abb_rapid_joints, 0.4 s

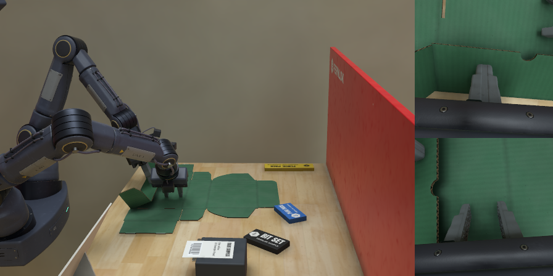R joints 8 55 33 84 -18 41 -62, 541 26 18, 5 59 -81, 100 -8 0, 35. L joints -26 28 -12 118 -41 25 44, 460 123 31, 35 -4 -94, -7 -100 1, 0. Torso joints 394. Base. Camera 665 -1451 649, 0 96 -29, 100 -1 -4
T_ROB_R: MoveAbsJ [8.2,55.1,33.1,84.3,-17.9,40.8,-62.2], vmax, fine, tool0;
T_ROB_R: g_MoveTo 35.5;
T_ROB_L: MoveAbsJ [-25.5,27.6,-12.0,117.5,-40.9,24.9,44.0], vmax, fine, tool0;
T_ROB_L: g_MoveTo 0.0;
Set_torso [394.4];
Set_base [0.0,0.0,0.0];

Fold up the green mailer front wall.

T_ROB_R: MoveAbsJ [7.9,56.2,32.2,84.3,-18.5,40.8,-62.2], vmax, fine, tool0;
T_ROB_R: g_MoveTo 35.6;
T_ROB_L: MoveAbsJ [-24.6,27.8,-12.5,117.5,-41.1,25.0,43.4], vmax, fine, tool0;
Set_torso [393.2];
Set_base [-0.2,-0.1,0.0];
